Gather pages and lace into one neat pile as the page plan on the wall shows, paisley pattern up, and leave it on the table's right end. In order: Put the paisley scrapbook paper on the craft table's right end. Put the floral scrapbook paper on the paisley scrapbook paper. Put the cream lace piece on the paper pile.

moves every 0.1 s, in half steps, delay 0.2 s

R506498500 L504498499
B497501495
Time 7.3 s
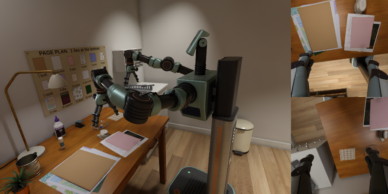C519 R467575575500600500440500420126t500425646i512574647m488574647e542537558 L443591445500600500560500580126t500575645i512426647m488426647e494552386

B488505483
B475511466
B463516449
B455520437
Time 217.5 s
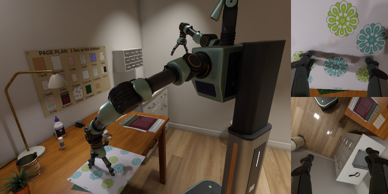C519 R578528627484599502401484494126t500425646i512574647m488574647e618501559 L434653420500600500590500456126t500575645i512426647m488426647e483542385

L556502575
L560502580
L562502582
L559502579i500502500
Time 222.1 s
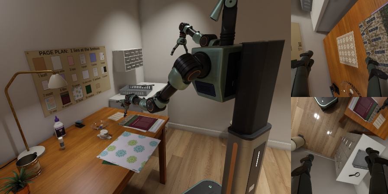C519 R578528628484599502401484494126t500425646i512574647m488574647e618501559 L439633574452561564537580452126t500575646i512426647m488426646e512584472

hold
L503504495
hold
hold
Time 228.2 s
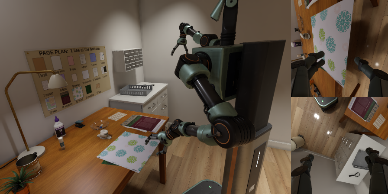C519 R578528628484599502401484494126t500425646i512574647m488574647e618501559 L504645448437572531564570468073t500546646i512456647m488456647e569568364

L503528500512500524500t500488500i500512500m500512500
L504530499512500524500t500487500i500512500m500513500
L504530499512500524500t500487500i500513500m500513500
L503528500512500524500t500496499i500502499m500502499
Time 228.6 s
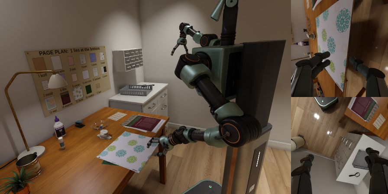C519 R579528628484599502401484494126t500425646i512574647m488574647e618501559 L504649448428560535554580473044t500532646i512471647m488471647e578570369

L498526501512500524500t500497500i500503500m500503500
L491520505512500524500t500497499i500502499m500502499
L480514507511502525500t500495498i500504499m500504499
L474510509512502524500t500499500i500501500m500501500
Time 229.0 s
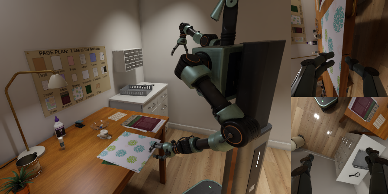C519 R579528628484599502401484494126t500425646i512574647m488574647e618501559 L504655448420544540540590480025t500522646i512479646m488480647e581575375

L471506509511500522500t500498500i500501500m500502500
L474502509510500518500t500500501i500501501
L477498507506500510500t500499500i500501500m500501500
L481496506502500506500t500497499i500502499m500502499
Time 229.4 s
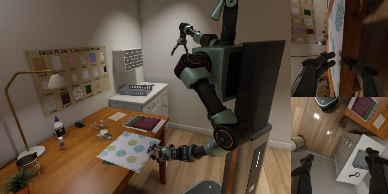C519 R579528628484599502401484494126t500425646i512574647m488574647e618501559 L499657450414527543524596488020t500519645i512482646m488483646e577582379

Lt500499500i500501500m500500501
L496498498t500497500i500502500m500501500
Lt500498500m500501500
L502498499t500501500i500501500m500500501
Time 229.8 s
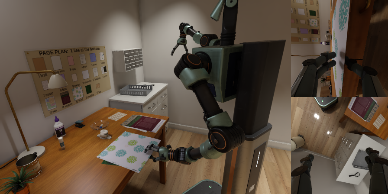C519 R578528628484599502401484494126t500425646i512574647m488574647e618501559 L495657452413521544518598490016t500517645i512483646m488484646e574585381

Lm500499500
hold
L500500500
hold
Lt500498500i500502500m500503500
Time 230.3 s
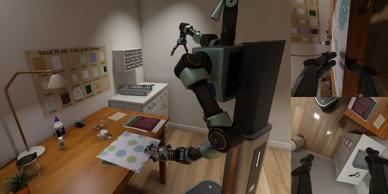C519 R579528628484599502401484494126t500425646i512574647m488574647e618501559 L495657452413521544519598490016t500517645i512484646m488484646e574585381

L502498499t500496500i500504500m500504500
L502496499m500504500
Lt500496500i500504500m500504500
L500496497t500496500i500504500m500504500
L500496497t500496500i500504500m500504500
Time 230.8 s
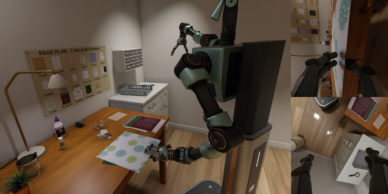C519 R579528628484599502401484494126t500425646i512574647m488574647e618501559 L495657452413521544519598490009t500514645i512488646m488487646e574585381

L502494499t500496500i500504500m500505500
L500492500t500496500i500504500m500505500
L500492500t500496500i500504500m500505500
L502488499t500496500i500505500m500505500
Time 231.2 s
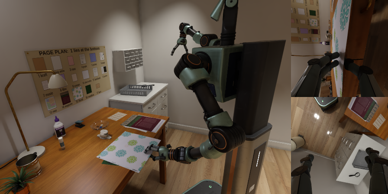C519 R579528628484599502401484494126t500425646i512574647m488574647e618501559 L495656452413521544519598490000t500509645i512492646m488492647e574585380

L502486499t500495500i500505500m500506500
L496476501496500493500t500494499i500506499m500506499
L488464502493500485500t500496498i500504498m500504498
L485456505490500479500t500495498i500505498m500505498
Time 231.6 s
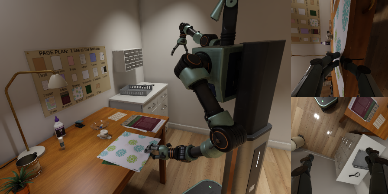C519 R579528628484599502401484494126t500425646i512574647m488574647e618501559 L495654452413521544519598490000t500508647i512494648m488495648e574584379

L482454510490498479500
L481454511490498479500
L479454513490500479500
L473454518489500478500
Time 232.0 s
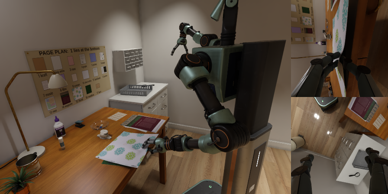C519 R579528627484599502401484494126t500425646i512574647m488574647e618501559 L492645453416536541532593484000t500508647i512494648m488496648e572578373

L467454523489498478500
L464454528491496477500
L462454530489496475500
L460452534489496475500
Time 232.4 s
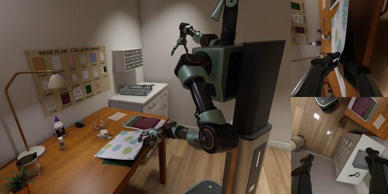C519 R579528627484599502401484494126t500425646i512574647m488574647e618501559 L486636458423551537546586478000t500507647i512494648m488496648e559576367

L457448542488494473500
L453440553488494471500
L456438553487494469500
L468434548486492468500
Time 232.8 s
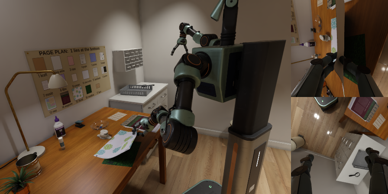C519 R578528627484599502401484494126t500425646i512574647m488574647e618501559 L477626466433568530562574473000t500508647i512494648m488496648e527574368

L481428545484490466500
L489424543486494468500
L483414541486498468500
L473408539489502472500t500495498
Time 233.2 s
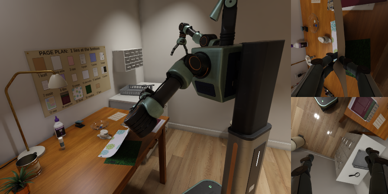C519 R578528628484599502401484494126t500425646i512574647m488574647e618501559 L471613476449584519578555470000t500507647i512494648m488496648e495565383

L461410541494510481500
L456412548498520491500
L462416561503532503500
L475422576508542509500
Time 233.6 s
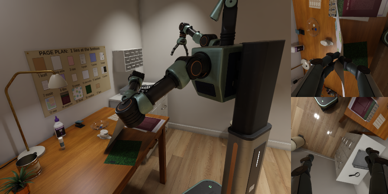C519 R578528628484599502401484494126t500425646i512574647m488574647e618501559 L465595485464592515585539464000t500507647i512494648m488496648e484563398

L493440582509550511500
L509454584508554509500
L522472581506556508500
L531484579508556506500
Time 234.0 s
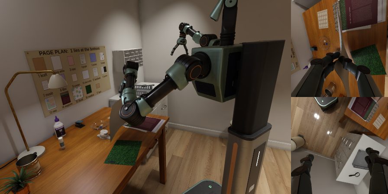C519 R578528628484599502401484494126t500425646i512574647m488574647e618501559 L461581501468590530568544441000t500507647i512494648m488496648e484572416

L532492575507556505500
L534492576507556505500
L536494577505556503500
L539496583505556503500
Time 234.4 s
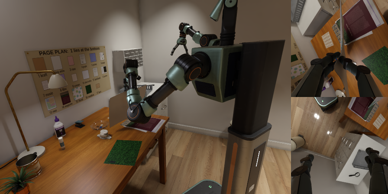C519 R578528628484599502401484494126t500425646i512574647m488574647e618501559 L466578518480587544539549422000t500507647i512495648m488496648e490581433

L545498590504558502500
L552502595501556502500
L559508600500554503500
L563510602500550503500
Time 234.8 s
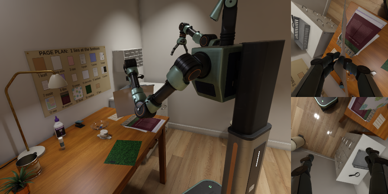C519 R578528628484599502401484494126t500425646i512574647m488574647e618501559 L475578536498586552505552415000t500507647i512495648m488496648e497584451

L558510593498544501500
L552508582498538501500
L542508564498530501500
L530506548500522500500
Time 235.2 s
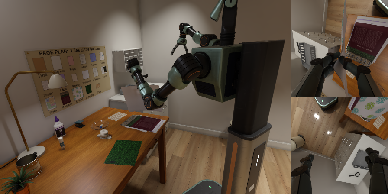C519 R578528628484599502401484494126t500425646i512574647m488574647e618501559 L487581556515586548475550417000t500507647i512495648m488496648e509581473

L523504533500516500500
L513500518500510500500
L505498506
hold
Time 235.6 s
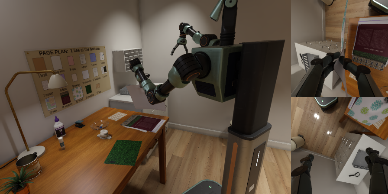C519 R578528628484599502401484494126t500425646i512574647m488574647e618501559 L494582566522587544463549421000t500507647i512495648m488496648e515576483

hold
hold
hold
hold
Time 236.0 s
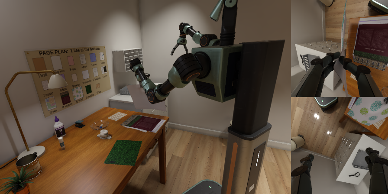C519 R578528628484599502401484494126t500425646i512574647m488574647e618501559 L494582567522587544462550422000t500507647i512495648m488496648e515575483

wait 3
L498512491
L494528484
L486546468503500500500
L478558450504500499500
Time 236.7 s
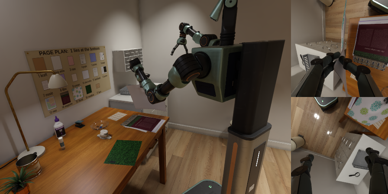C519 R578528628484599502401484494126t500425646i512574647m488574647e618501559 L494583566522587544462550422000t500507647i512495648m488496648e515576483

L469560432507500496500
L464556423509500495500
L461558420513500494500
L465562425515502493500
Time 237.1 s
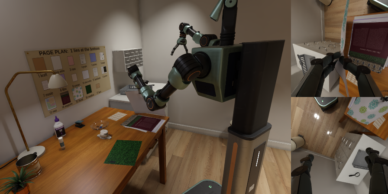C519 R578528628484599502401484494126t500425646i512574647m488574647e618501559 L489594558523585547463552423000t500507647i512495648m488496648e512584471

L469570429516502491500
L472574437518500490500
L474580441518500490500
L473586444521500490500
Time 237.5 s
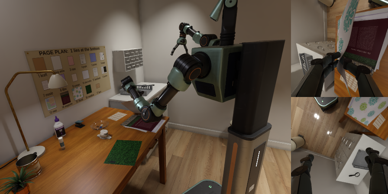C519 R578528628484599502401484494126t500425646i512574647m488574647e618501559 L482607542528579555465561429000t500507646i512495648m488496648e505591447

L477586449523500491500
L478588450522498489500
L480590454519498492500
L485584463515500493500
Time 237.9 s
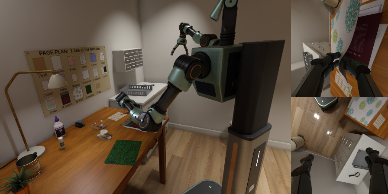C519 R578528628484599502401484494126t500425646i512574647m488574647e618501559 L476624531533568565470573439000t500507646i512495648m488495648e502592428

L488574471512500495500
L493558480507500496500
L495542485504500499500
L499524490
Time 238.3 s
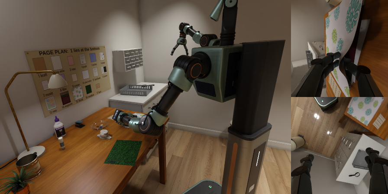C519 R578528628484599502401484494126t500425646i512574647m488574647e618501559 L473642524536558573475581448000t500507646i512495648m488495648e504593423

L500510494
L502502496500500500500
L502498499
hold
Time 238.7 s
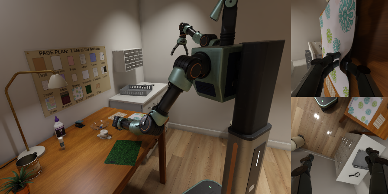C519 R578528628484599502401484494126t500425646i512574647m488574647e618501559 L472648521537556574475583450000t500507646i512495648m488495648e505593424

hold
hold
L503496500
hold
L503498500
L503498500
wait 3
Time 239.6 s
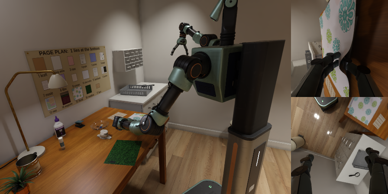C519 R578528628484599502401484494126t500425646i512574647m488574647e618501559 L472648522537556574476583450000t500507646i512495648m488495648e505593424

L504492502498500501500
L504486505497500503500t500500499i500499499m500500499
L503482503497500503500t500509499i500490499m500490499
L502484499496500501500t500516499i500483499m500483499
L497490487493500504500t500515499i500484499m500483499
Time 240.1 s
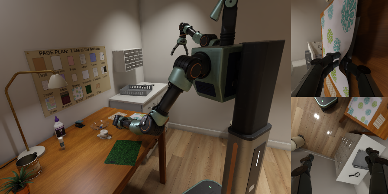C519 R578528628484599502401484494126t500425646i512574647m488574647e618501559 L472647522536557573475582449000t500508646i512494647m488495648e505593424

L491494477493500504500
L485496463491500505500t500504500i500495500m500495500
L478494453491500505500
L473486444490500506500
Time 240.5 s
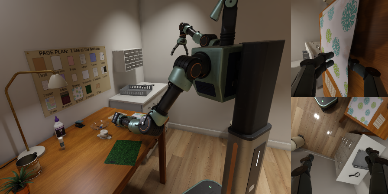C519 R578528628484599502401484494126t500425646i512574647m488574647e618501559 L471645519535561571473579445028t500523645i512478646m488478647e504593421

L474480441488500505500
L476468444487500506500
L481462453487500506500
L486460465490500506500
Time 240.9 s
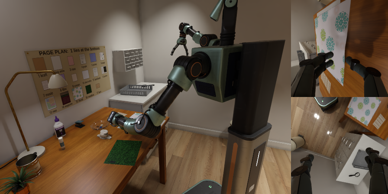C519 R578528628484599502401484494126t500425646i512574647m488574647e618501559 L465643508532568565470573438030t500524645i512477646m488477647e500588413

L491468477493500504500
L495480488494502502500
hold
L503496500500500500500
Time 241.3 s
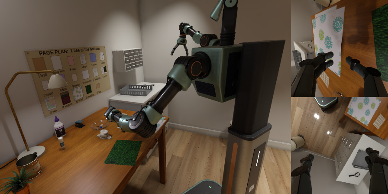C519 R578528628484599502401484494126t500425646i512574647m488574647e618501559 L462636501530574560468567433030t500524645i512477646m488477647e495581405

hold
hold
L500492487494498502500t500504500i500496500m500496500
L499488472488494505500t500513500i500487500m500487500
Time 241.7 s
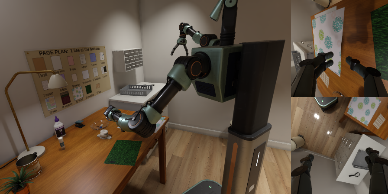C519 R578528628484599502401484494126t500425646i512574647m488574647e618501559 L462636501530574560467567433030t500524645i512477646m488477647e494581405

L498484449475490508500t500520500i500480500m500479500
L498482430467486510500t500525500i500475500m500475500
L497486410459484514500t500526500i500473500m500473500
L497496398455482515500t500522500i500476500m500477499
